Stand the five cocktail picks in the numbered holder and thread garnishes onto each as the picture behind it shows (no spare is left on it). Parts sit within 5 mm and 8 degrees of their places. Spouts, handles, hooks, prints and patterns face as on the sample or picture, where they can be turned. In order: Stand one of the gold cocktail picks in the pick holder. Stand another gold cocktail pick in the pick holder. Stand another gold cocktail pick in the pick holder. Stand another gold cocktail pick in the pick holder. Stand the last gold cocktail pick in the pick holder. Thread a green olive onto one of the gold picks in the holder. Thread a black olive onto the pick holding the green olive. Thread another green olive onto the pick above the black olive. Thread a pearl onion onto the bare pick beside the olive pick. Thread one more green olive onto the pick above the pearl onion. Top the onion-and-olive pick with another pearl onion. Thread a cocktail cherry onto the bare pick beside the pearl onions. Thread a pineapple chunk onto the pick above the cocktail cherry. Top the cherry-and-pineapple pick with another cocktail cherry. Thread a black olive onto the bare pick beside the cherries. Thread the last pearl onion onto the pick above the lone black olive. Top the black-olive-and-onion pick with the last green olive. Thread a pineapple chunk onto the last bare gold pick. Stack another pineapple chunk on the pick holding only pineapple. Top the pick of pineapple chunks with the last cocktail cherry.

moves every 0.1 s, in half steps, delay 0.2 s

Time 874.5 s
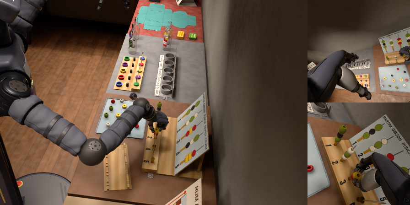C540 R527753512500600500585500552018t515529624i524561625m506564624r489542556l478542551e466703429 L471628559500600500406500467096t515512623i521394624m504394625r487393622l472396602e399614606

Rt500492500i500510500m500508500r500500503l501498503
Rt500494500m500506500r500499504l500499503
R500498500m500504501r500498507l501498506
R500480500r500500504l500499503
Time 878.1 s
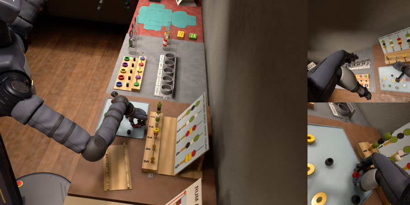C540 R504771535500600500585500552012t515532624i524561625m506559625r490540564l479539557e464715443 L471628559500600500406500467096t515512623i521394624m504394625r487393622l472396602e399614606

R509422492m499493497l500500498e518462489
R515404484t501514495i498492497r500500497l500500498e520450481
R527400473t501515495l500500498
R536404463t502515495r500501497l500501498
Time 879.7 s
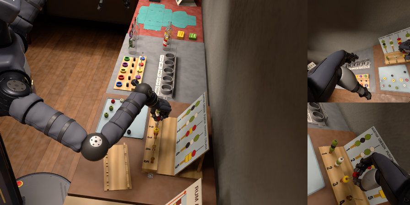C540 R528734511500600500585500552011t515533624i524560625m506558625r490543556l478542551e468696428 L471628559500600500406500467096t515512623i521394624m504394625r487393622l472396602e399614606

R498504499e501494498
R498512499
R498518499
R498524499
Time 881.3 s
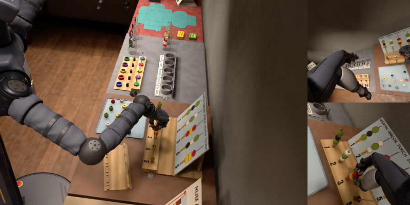C540 R527749511501600500585499552011t515533624i524560625m506558625r490543556l478542551e466702428 L471628559500600500406500467096t515512623i521394624m504394625r487393622l472396602e399614606

R499504498t500501500i500500501m500499500
Rt500499500i500502500m500502500
Rt500498500i500503500m500503500
Rt500497500i500504500m500504500
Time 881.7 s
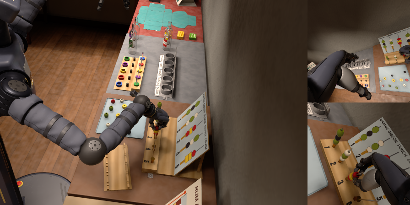C540 R527749511500600500585500552012t515532624i524560625m506558625r490543556l478542551e466702428 L471628559500600500406500467096t515512623i521394624m504394625r487393622l472396602e399614606

Rt500492500i500508500m500511500r500499502l500499501
Rt500492500i500508500r500498506l501497503
R500492500t500495500i499505500r500499505l500499504
R500472500r500499503l501499503
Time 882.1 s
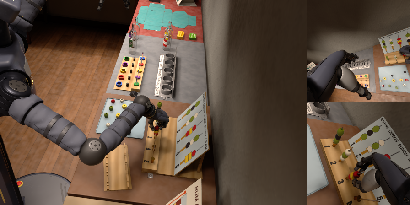C540 R527750511500600500585500552021t515528624i524565625m506564625r490542556l478542551e466702428 L471628559500600500406500467096t515512623i521394624m504394625r487393622l472396602e399614606

R500448500r500500502l500501504
R495424503r500500502l501499504
R481426509t500502500r500500505l501499504e509470497
R451462519t501508499i500497499m500497499r500500503l501499502e504484495
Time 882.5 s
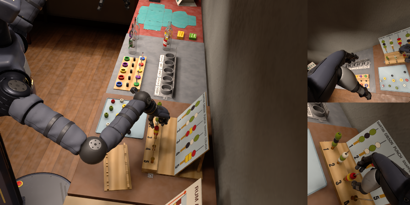C540 R527742511500600500585500552033t515523624i523570625m506571625r490541562l478540556e466700428 L471628559500600500406500467096t515512623i521394624m504394625r487393622l472396602e399614606

R426508526t500501500i500499500m501499500r500499503l500500501e495506494
R421542529t501508498i500496499m500496499r500500499l500500499
R427562526t500499501i500501501m500501501r500500501l500500501
R434572524t500505500i500498500m500498500r500500499l500500499
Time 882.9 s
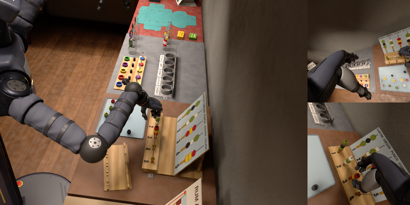C540 R516737515500600500585500552027t515527624i523569625m506569625r490540565l479539559e467697426 L471628559500600500406500467096t515512623i521394624m504394625r487393622l472396602e399614606

R439574524t499495502i500501501m500501501r500500501l500500501
R443574523
R451566519t500495500
R462550514i500501500
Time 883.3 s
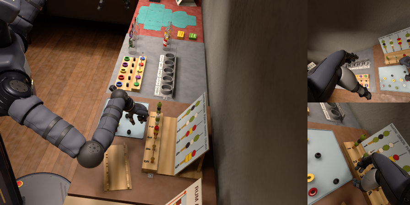C540 R502752520500600500585500552025t515528624i523568625m506568625r490540565l479539559e464705427 L471628559500600500406500467096t515512623i521394624m504394625r487393622l472396602e399614606

R474532509e496514505
R486516504
hold
hold
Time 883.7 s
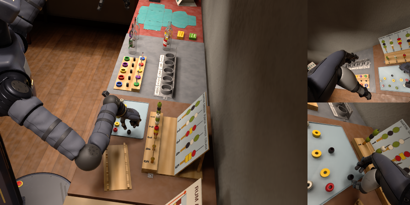C540 R495761523500600500585500552029t515524624i523569626m506569625r490540566l479539560e462711429 L471628559500600500406500467096t515512623i521394624m504394625r487393622l472396602e399614606

R500514500
R502528501t500503500i500495500m500496500
R500534500t500504500m500495500
R500532500i500494500m500495500
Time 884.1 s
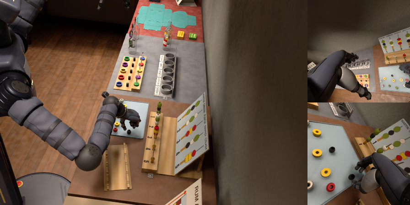C540 R495764523500600500585500552030t515524624i524569626m506569625r490540566l479539560e462712429 L471628559500600500406500467096t515512623i521394624m504394625r487393622l472396602e399614606

R500526500t500503501i500494500m500495500
R500516500t500503501i500494500m500495500
R500508500t500504500i500494500m500495500
Rt500506500i500494500m500495500
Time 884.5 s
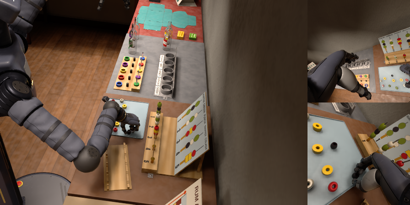C540 R495770523500600500585500552019t515528625i524562626m506562625r490540566l479539560e460715430 L471628559500600500406500467096t515512623i521394624m504394625r487393622l472396602e399614606

Rt500501500i500499500m500495500
Ri500500499m500495500
Rt500507498i499494498m500498499
Rt501516495i499491497m500496497r500500498l500500498
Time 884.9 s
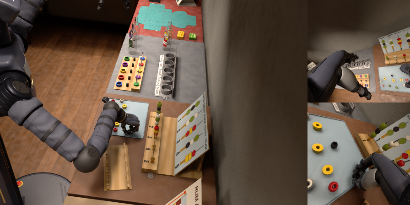C540 R495770523500600500585500552014t515529625i524559626m506557626r490540566l479539560e460715430 L471628559500600500406500467096t515512623i521394624m504394625r487393622l472396602e399614606

R500496500t501515496i499492498r500500497l501500497
R500478500t502515496i498492498m500495498
R502454499t502516495i498490497m500494497r500500497l501501497
R509430492t502517495m499493497r500500497
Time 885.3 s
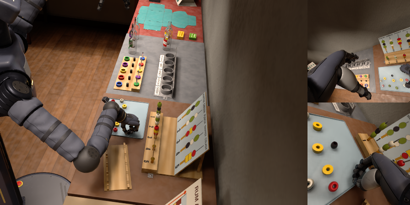C540 R495770523500600500585500552011t515531625i525558626m506557625r490540564l479539558e460715430 L471628559500600500406500467096t515512623i521394624m504394625r487393622l472396602e399614606

R518414482i498489496l500500498e516454482
R533412466t502518494r500500497l500500498e513446470
R545420455m500492496l500500498e508446465
R551426448r500501497l500501498e503452463
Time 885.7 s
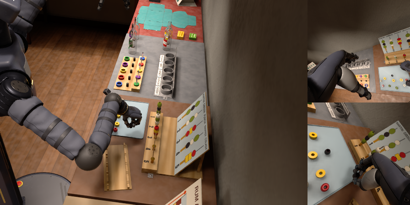C540 R498754520500600500585500552009t515532624i525557626m505557625r491540561l479540555e463709428 L471628559500600500406500467096t515512623i521394624m504394625r487393622l472396602e399614606

R553428447t502518494i497489496l500501498
R559438442
R562450439t502519494m500491496r499501499l500501499
R565468436r499501499l500501499
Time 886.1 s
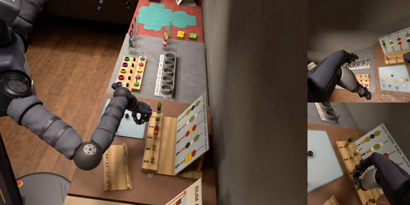C540 R509739509500600500585500552009t515533624i525557626m506557625r491541558l479541552e463699420 L471628559500600500406500467096t515512623i521394624m504394625r487393622l472396602e399614606

R565486436t503521493i496488495
R553500447t503522492i496487495m499490495r500501499
R538504463
R520502483r500501499
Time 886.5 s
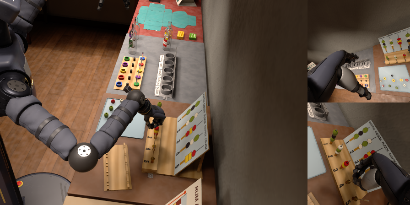C540 R522733496500600500585500552009t515533624i525557626m507557625r490542557l478542551e461693414 L471628559500600500406500467096t515512623i521394624m504394625r487393622l472396602e399614606

hold
R500500500
hold
R498502499
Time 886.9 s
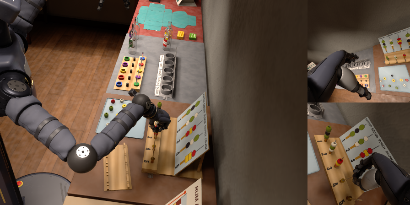C540 R526733492500600500585500552008t515533624i524557626m506556625r490543556l478542551e461693413 L471628559500600500406500467096t515512623i521394624m504394625r487393622l472396602e399614606

R498510499
R498520499
R498526499
R499530502
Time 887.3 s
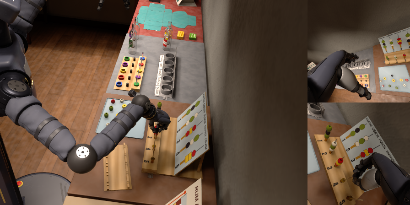C540 R526735492500600500585500552008t515533624i524557626m506556625r490543556l478542551e460693413 L471628559500600500406500467096t515512623i521394624m504394625r487393622l472396602e399614606

R498540499
R498554499
R501560498
R501562498e497514503
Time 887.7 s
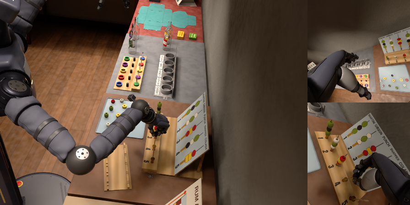C540 R525741492500600500585500552008t516533624i524557626m506556625r490543556l478542551e460696413 L471628559500600500406500467096t515512623i521394624m504394625r487393622l472396602e399614606

R500560500
R498556499
R498546499
R500534500
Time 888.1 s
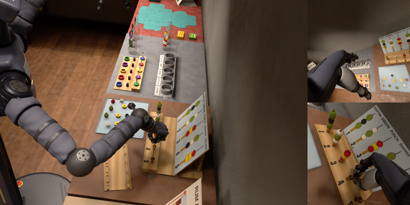C540 R526752493500600500585500552008t516533624i524557626m506556625r490543556l478542551e459699413 L471628559500600500406500467096t515512623i521394624m504394625r487393622l472396602e399614606

R500522500
hold
hold
hold
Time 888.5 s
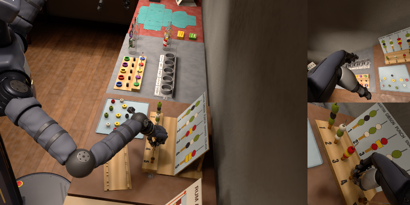C540 R526757493500600500585499552008t516533624i524557626m506556625r490543556l478542551e458701414 L471628559500600500406500467096t515512623i521394624m504394625r487393622l472396602e399614606

R501508498t501516495i498490496m500493497
R499506498t500505499i499497499m500498499
R499504498t500499500i500501500m500501500
Rt500498500i500503500m500502500
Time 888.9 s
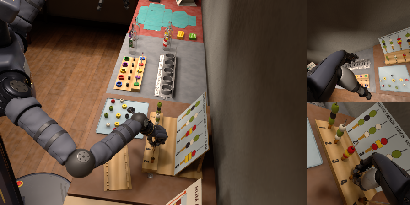C540 R526757493500600500585499552008t516533624i525556626m506556625r490543556l478542551e458701414 L471628559500600500406500467096t515512623i521394624m504394625r487393622l472396602e399614606

Rt500497500i500503500m500503500
Rt500497500i500504500m500504500
Rt500490499i500513499m500513500r500500503l500498504
Rt500493499i499511499m500511500r500499504l500499503
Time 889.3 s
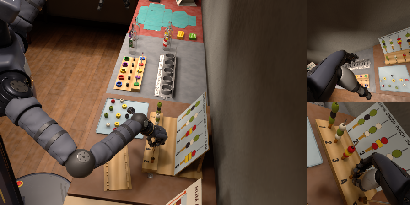C540 R525758492500600500585500552015t515530625i525560626m506559625r490543556l478542551e458701414 L471628559500600500406500467096t515512623i521394624m504394625r487393622l472396602e399614606

R500498500t500496500i499507500r500498507l501498506
R500480500r500499504
R500458500r500501504l500500503
R500430500r500500502l500500502
